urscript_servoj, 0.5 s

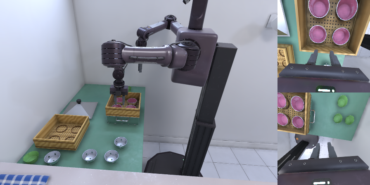R joints 121 52 -122 121 -74 12 125, 414 -225 287, 1 0 -100, 50 -87 0, 25. L joints 95 32 -113 105 -68 -2 86, 439 121 172, 0 0 -100, -97 -26 0, 40. Torso joints 847. Base. Camera 65 900 715, 26 -84 -47, -95 -32 3
servoj([2.1101, 0.9141, -2.1317, 2.1068, -1.2990, 0.2066, 2.1828]) # right
rq_move(196) # right
servoj([1.6502, 0.5603, -1.9781, 1.8239, -1.1953, -0.0300, 1.5082]) # left
rq_move(162) # left
set_torso([0.847])
set_base([0.000, 0.000, 0.0000])

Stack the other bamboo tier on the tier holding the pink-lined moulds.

servoj([2.1099, 0.9142, -2.1317, 2.1076, -1.2992, 0.2062, 2.1835]) # right
servoj([1.6519, 0.6507, -2.0722, 1.5359, -1.1161, 0.0788, 1.1503]) # left
rq_move(163) # left
